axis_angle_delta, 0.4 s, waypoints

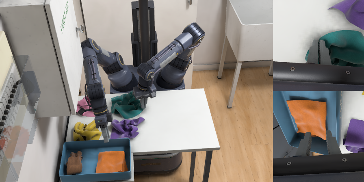R 674 -213 980, 43 13 -89, -90 4 -43, 30. L 415 -35 921, 0 -10 -100, 30 -95 9, 2. Base. Camera 1709 -53 2169, -75 -1 -66, 3 100 -5

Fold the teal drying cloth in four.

right position: 0.0 0.0 0.0
left position: -0.1 0.8 0.1; rotation: -0.18 0.21 0.96 2.6; gripper: 0.0
base: 0.0 0.0 0.0
